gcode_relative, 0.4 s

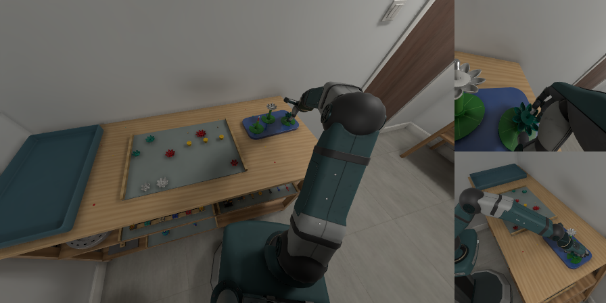R 718 -104 55, 9 18 -98, 90 -44 0, 32, tips 16 14 109, 15 79 109, 6 43 73. Camera 14 181 615, 60 6 -80, 10 -99 0

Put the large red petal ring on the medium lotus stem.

G91 G1 X0.1 Y0.1 Z28.5 A0.0 B0.0 C0.0 S32.2
